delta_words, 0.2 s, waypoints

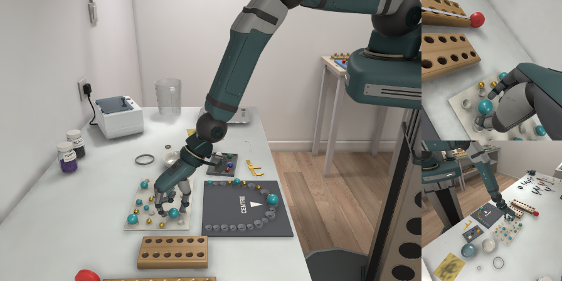R -101 541 695, 0 100 0, -94 0 -35, 19, tips 15 23 125, 15 71 125, 6 43 74. Camera 570, 0 44 90, 100 1 0

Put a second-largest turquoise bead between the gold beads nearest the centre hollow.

R right 1 close 2t500503500i500498500m500500500
